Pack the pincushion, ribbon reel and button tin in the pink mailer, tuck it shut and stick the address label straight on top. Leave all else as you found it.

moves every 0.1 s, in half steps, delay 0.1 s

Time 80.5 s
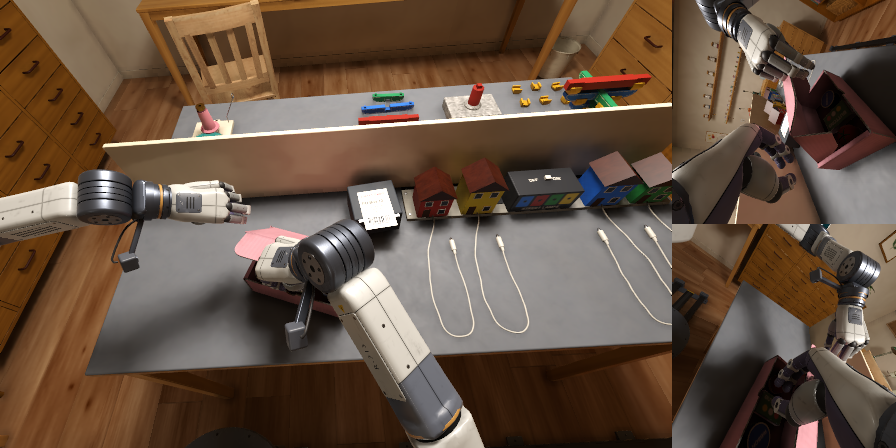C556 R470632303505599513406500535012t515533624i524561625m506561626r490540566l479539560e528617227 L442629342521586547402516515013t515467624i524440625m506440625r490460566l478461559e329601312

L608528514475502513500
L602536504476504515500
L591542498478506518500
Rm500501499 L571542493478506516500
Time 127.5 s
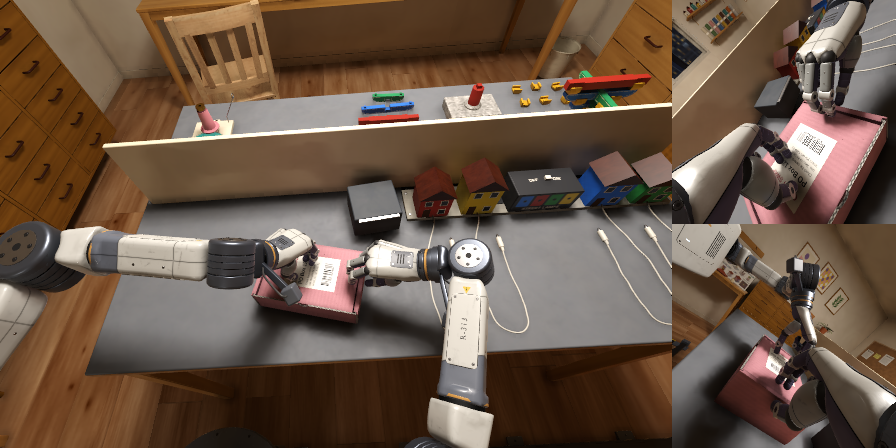C556 R504654313452587514415450517022t515528624i524565625m506565625r490540566l478539559e524634231 L473653321501600503439503421031t513477624i524431625m506431625r490459566l479461559e373607309

L541506491
L541506491t504498500
L543506491m501499500
L541506493
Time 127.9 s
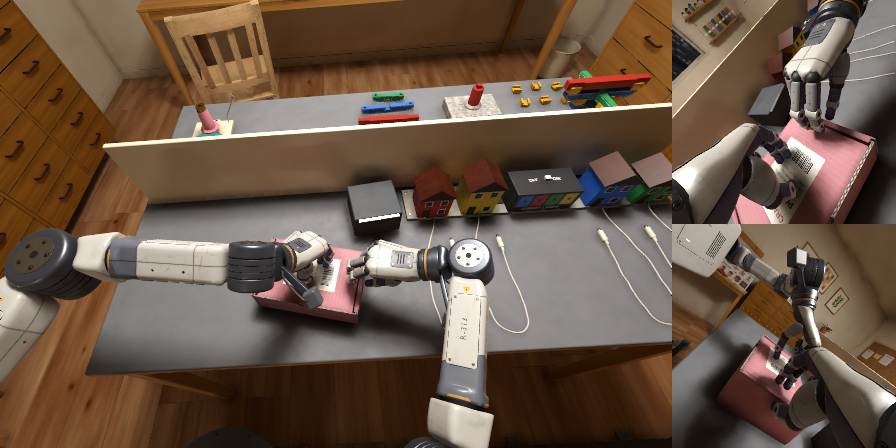C556 R504654313452587514415450517022t515528624i524565625m506565625r490540566l478539559e524634231 L481653319501600503439503421030t514476624i524431625m506431625r490459566l479461559e381608306

R502498500 L534502493t503505500i500493500m501492500e533498483
R504488499 L522488495t502512500i500486500m500486500e519490488
R506474499t500494500i500506500m500506500 L509474498t501514500i500485500m500485500e506480493
R507464497502502500500t500485500i500515500m500515500 L494466499499496496500t499507500i500494500m499494500e496480501
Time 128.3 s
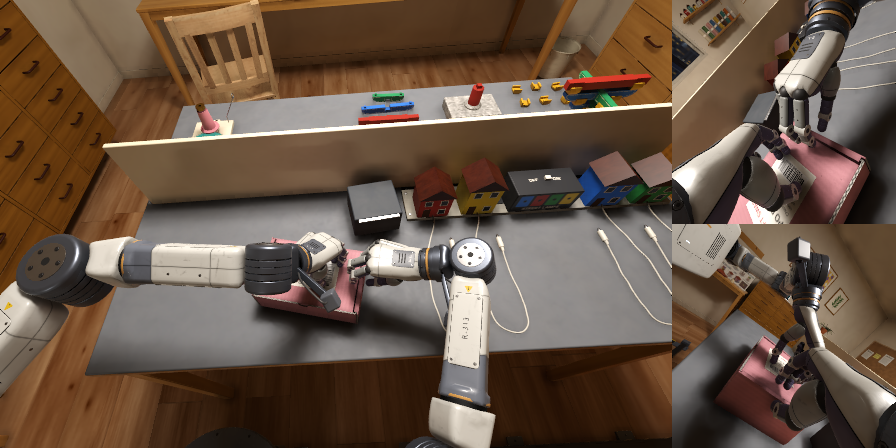C556 R505652313452587513415450517022t515528624i524566625m506566625r490540566l478539559e524633231 L487652318501600503439503421047t517483624i524421625m507421625r490459566l479461559e387608302

R507458495503504503500 L484468498497494493500t498501500i500501500m499501500
R515456487506506501500 L468468497497496493500
R521456480506508501500 L451464497
R526456473502508498500 L431456495
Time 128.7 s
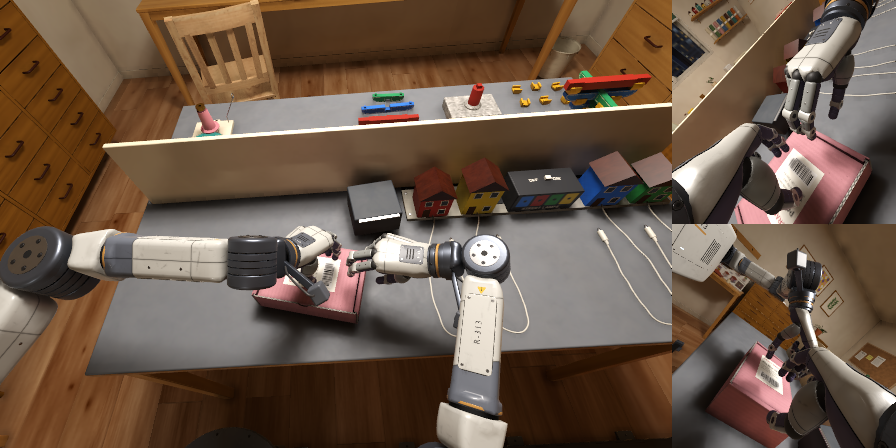C556 R507644311452586518416449518051t515514624i524580625m506580625r490540566l478539559e526630229 L482645318505600502441504419053t516487624i524419625m506419625r490459566l479461559e383604304

R527460469498504498500 L420454490500504500500
R525464473497498497500 L424456493501506504500
R521470478494492499500 L433460495501504506500
R516480485496490501500 L454470496501502506500e464474504
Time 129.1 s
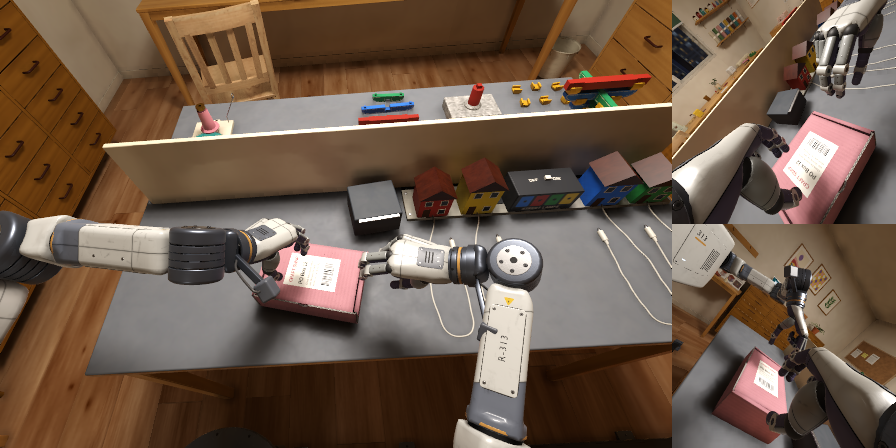C556 R512635305453587518416450520052t515513624i524580625m506580625r490540566l478539559e528627223 L467635316504600503439504421052t515487624i524420625m506419625r490459566l479461559e369600309

R513488489496494501500 L471478500501500504500
R508494493498496502500 L485488501
R505498497 L494494499500500502500
hold
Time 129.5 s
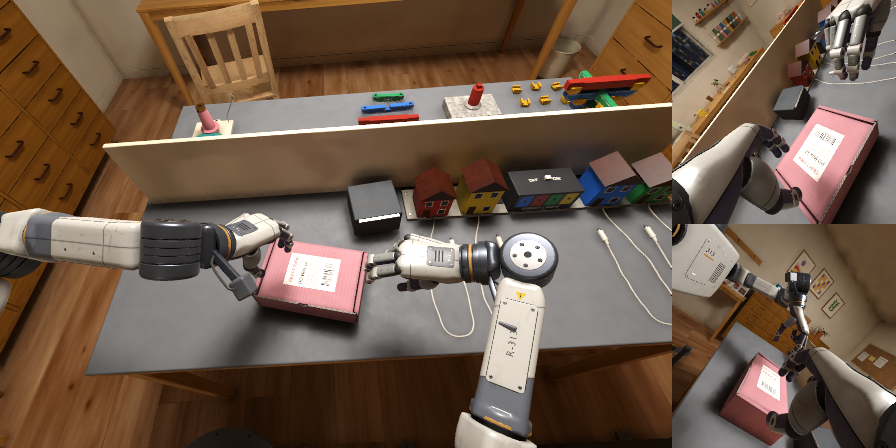C556 R515633303452586514415450517052t515513624i524580625m506580625r490540566l478539559e528624226 L461631316502600503439504421052t515487624i524420625m506419625r490459566l479461559e363596310

hold
hold
hold
hold
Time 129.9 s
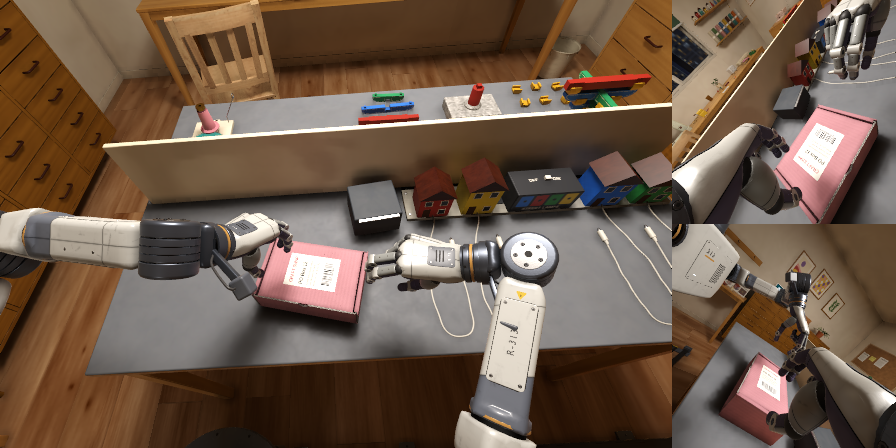C556 R515633303452586513415450517052t515513624i524580625m506580625r490540566l478539559e528624226 L461631316501600503439503421052t515487624i524420625m506419625r490459566l479461559e363596310

hold
hold
hold
hold
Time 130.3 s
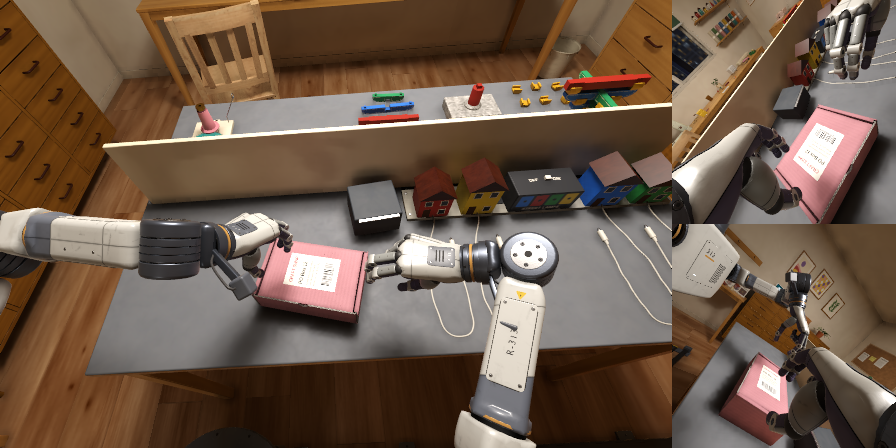C556 R515633303452586513415450517052t515513624i524580625m506580625r490540566l478539559e528624226 L461631316501600503439503421052t515487624i524420625m506419625r490459566l479461559e363596310

done
